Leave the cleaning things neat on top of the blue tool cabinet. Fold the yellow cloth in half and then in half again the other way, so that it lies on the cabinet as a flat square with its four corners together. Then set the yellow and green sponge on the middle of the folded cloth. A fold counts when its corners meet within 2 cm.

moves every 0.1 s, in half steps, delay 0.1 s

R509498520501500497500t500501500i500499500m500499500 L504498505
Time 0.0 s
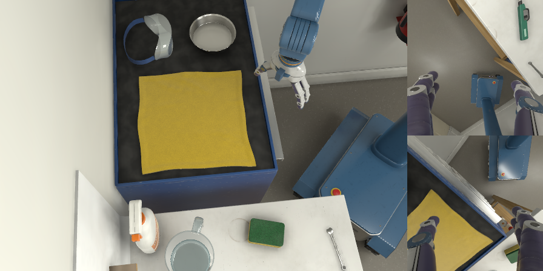C566 R547728387501600505578502438126t500425646i512574647m488574647e582648460 L642728238500600500422500563126t500575645i512426647m488426647e692634299

R509496527502504493500t500512500i500488500m500488500
R503498522501508496500
R499500517503512497500t500511499i500489499m500489499
R499502515503514495500t500507499i500490499m500490499
R496502514503516495500t500506500i500489500m500489500
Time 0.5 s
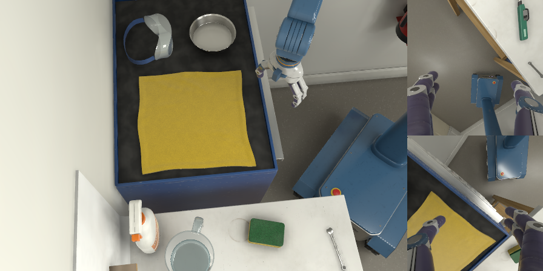C566 R546728388504600507574501433106t500438646i512560647m488560647e582645458 L641727237500600500423500563126t500575645i512426647m488426647e692634299

R494500513503518495500t500506500i500488500m500488500 L506500506
R492500513503518497500t500506500i500488500m500488500
R493502511503518497500t500507500i500488500m500488500
R492502507503518495500t500508500i500488500m500488500
R486502503501520497500t500509500i500488500m500488500
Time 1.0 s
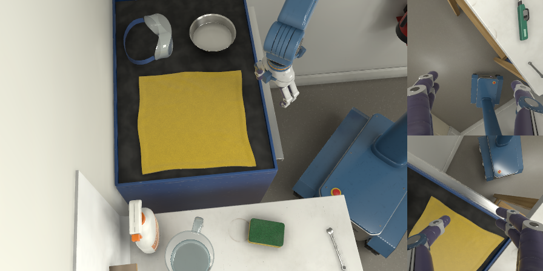C566 R543730387509599508563501422079t500447646i512543647m488543647e582639451 L641727237500600500422500563126t500575645i512426647m488426647e692634299

R482502498502520499500t500509500i500488500m500488500
R484504495503520501500t500509500i500488500m500488500
R485504492503520501500t500509500i500488500m500488500
R487502492501520502500t500511500i500489500m500489500
R482502485501520502500t500512500i500495500m500495500
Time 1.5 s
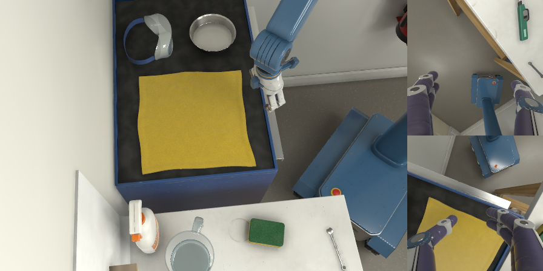C566 R537731383510599508548502412049t500460646i512526647m488526647e581635439 L641727237500600500422500563126t500575645i512426647m488426647e692634299

R480506477499518503500t500512500i500495500m500495500
R479510469497518505500t500512500
R478510465498520507500t500503499i500496499m500496499
R480510465498518507500t500511496i500490497m500490497
R483512463497516505500t500504499i500497499m500497499
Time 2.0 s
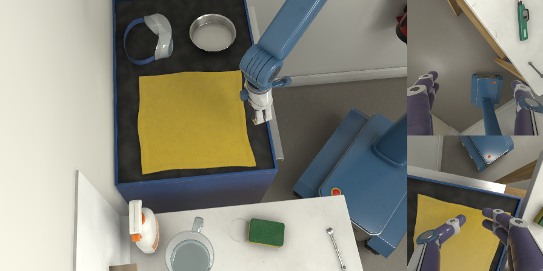C566 R530734373507600506532503405028t500475645i512519646m488519646e580633424 L641727237500600499422500563126t500575645i512426647m488426647e692634299

R487514462496514506500t500511497i500494498m500494498
R489514460496512508500t500499502i500505502m500505502
R489516460496512508500
R489518460496512506500
R490526463496512506500
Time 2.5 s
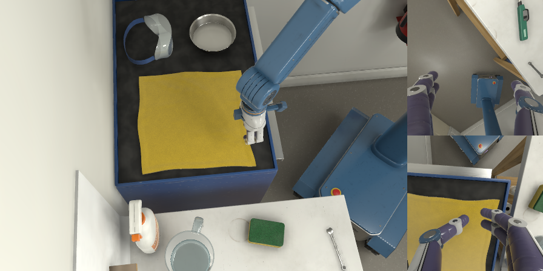C566 R526739360503600503521502402022t500480645i512518646m488518646e580636408 L641727237500600499422500563126t500575645i512426647m488426647e692634299

R492534469496512506500
R493538479497512503500
R494540487499510503500
R496536493499508503500
R497530499499508503500
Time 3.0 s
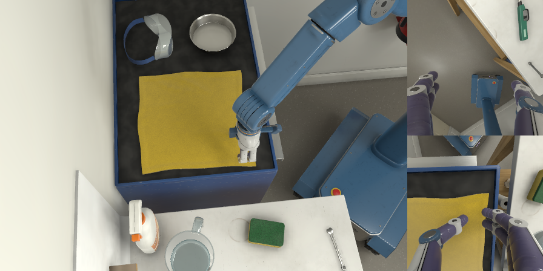C566 R523749351500600500512500401024t500479645i512520647m488520647e579643397 L641727237500600500423500563126t500575645i512426647m488426647e692634299

R499522503
R500518506500504500500
R500508506500504500500
hold
hold
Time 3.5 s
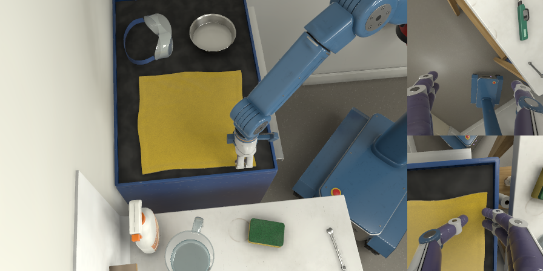C566 R522755350500600500508500400024t500479645i512520647m488520647e578648394 L641727237500600500422500563126t500575645i512426647m488426647e692634299

R503496509
hold
hold
R504494511
hold
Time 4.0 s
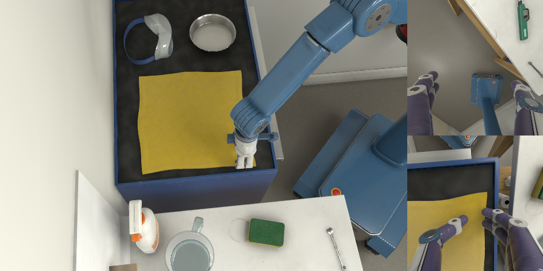C566 R522755350500600500508500400024t500479645i512520647m488520647e578648394 L641727237500600500422500563126t500575645i512426647m488426647e692634299

hold
hold
R501500510
R501506510
R503508509
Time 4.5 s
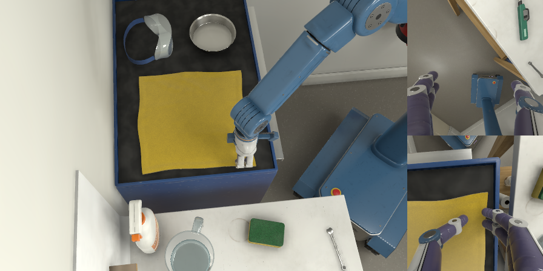C566 R522755350500600500508500400024t500479645i512520647m488520647e578648394 L641727237500600500422500563126t500575645i512426647m488426647e692634299

R503508509
R503508509
R503508508501500502500
R503508508
R501508510
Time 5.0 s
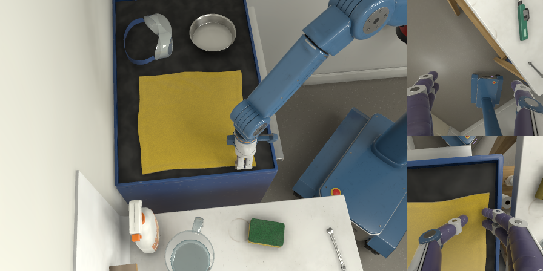C566 R522758350500600500508500400024t500479645i512520647m488520647e578650393 L641727237500600500422500563126t500575645i512426647m488426647e692634299

R501508510
R501508508
R503506508
R503496509i500501500
Rm500501500
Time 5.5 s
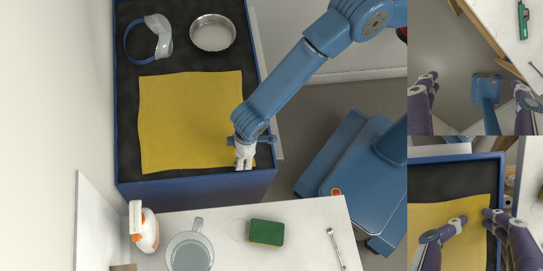C566 R522760350500600499508499400024t500479645i512519646m488519647e577651393 L642727237500600500422500563126t500575645i512426647m488426647e692634299

hold
L504498505
hold
hold
Rt500505500i500496500m500495500
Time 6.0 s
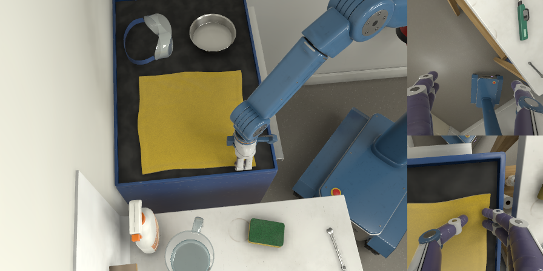C566 R522760350500600499508500400024t500479645i512520646m488520646e577651393 L641727237500600500422500563126t500575645i512426647m488426647e692634299

R501500510503502501500
R502500512i500495500
R503500514t500505500i500495500m500495500
R503502514t500505500i500496500m500495500
R503502514i500496500
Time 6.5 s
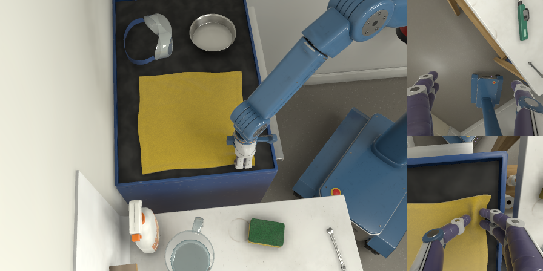C566 R522760351499600500508500400013t500484645i512514646m488514646e577651393 L641727237500600500422500563126t500575645i512426647m488426647e692634299

Rt500505500i500496500m500495500
R502502512t500505500i500496500m500495500
R503502514i500496500
R503502514t500505500i500496500m500495500
R503502514t500505500i500496500m500495500
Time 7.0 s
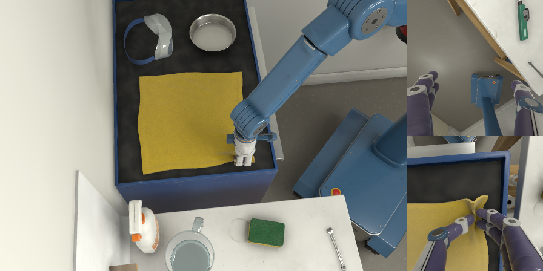C566 R522760352499600500508500400002t500490646i512510646m488509647e577651394 L641727237500600500422500563126t500575645i512426647m488426647e692634299

R503502514t500505500i500495500m500494500
R503502514t500500499i500500499m500493499
R503502514t500505498i500496499m500495498
R501504515t500517492i500487495m500487494
Rt500526485i500480490m500480489
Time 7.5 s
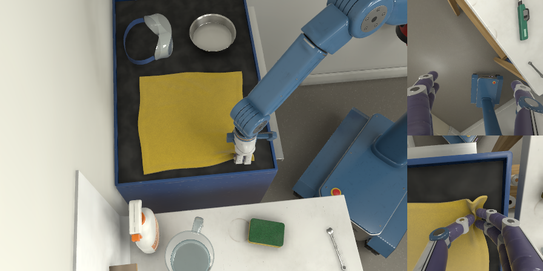C566 R522760353499600500508500400000t500491646i512509647m488506648e577650395 L641727237500600500422500563126t500575645i512426647m488426647e692634299

R502502512t500529482i500477488m500477487
hold
hold
R503486514
R503474520499502498500
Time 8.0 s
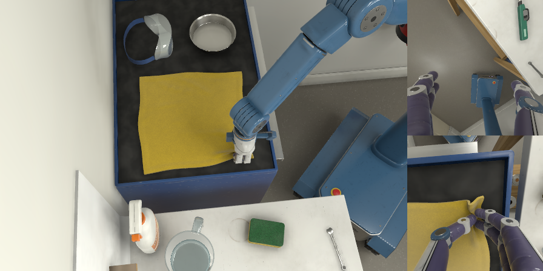C566 R522760353499600500508500400000t500494645i512507646m488505647e577650395 L641727237500600500422500563126t500575645i512426647m488426647e692634299

R500460525497502499500
R500446532496500499500
R499432540496500499500
R499428549496502499500
R499428559496502499500
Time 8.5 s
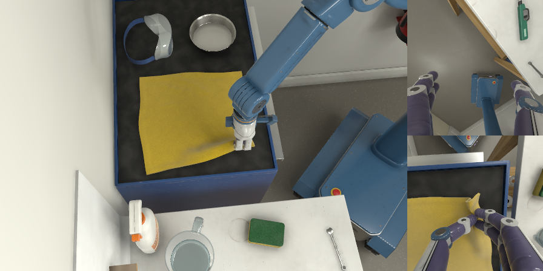C566 R521747359501600496509496400000t500494645i512507646m488505647e577643405 L641727237500600500423500563126t500575645i512426647m488426647e692634299

R497434566496502499500
R496446571496502499500
R497456573497502499500
R499468568497502499500
R501480559499502498500
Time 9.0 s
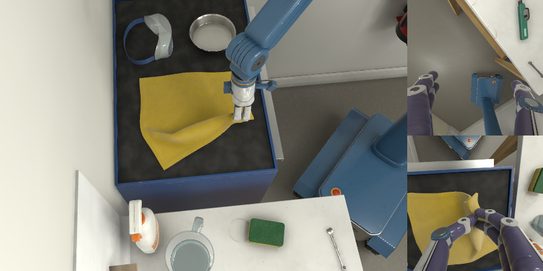C566 R519733373501599490508490401000t500494645i512507646m488505647e578637428 L641727238500600500422500563126t500575645i512426647m488426647e692634299

R501488548499500498500
R503490539
R507494527
R508494516502502499500
hold
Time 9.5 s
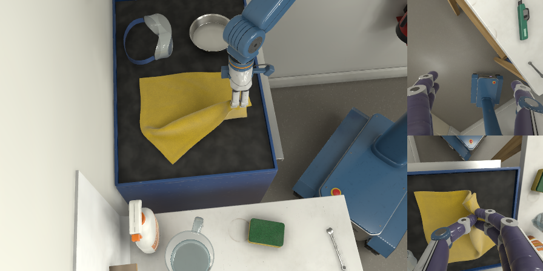C566 R518731381501599488508488401000t500494645i512507646m488505647e578640440 L641727237500600500422500563126t500575645i512426647m488426647e692634299

R508496512
hold
hold
R509504527499502498500
R509510539499500496500
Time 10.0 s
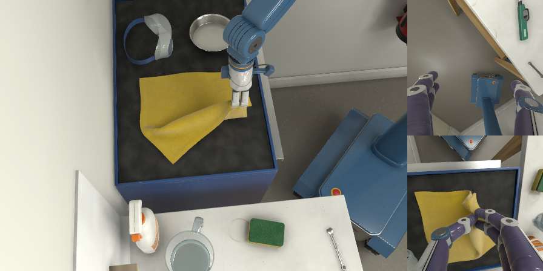C566 R518731381501599488508488401000t500494645i512507646m488505647e578640439 L641727237500600500423500563126t500575645i512426647m488426647e692634299

R507518552499500496500
R508522561498500494500
R508526569498500494500
R510530573498500494500
R512530572498500494500
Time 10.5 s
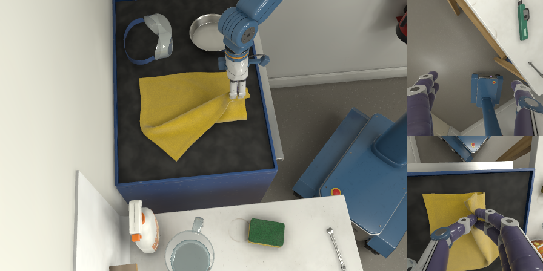C566 R518738392505599486509485401000t500494645i512507646m488505647e577649450 L641727237500600500422500563126t500575645i512426647m488426647e692634299

R512530572499500492500
R513528570499500492500
R515526564498500494500
R517520556499500496500
R518512549501500496500
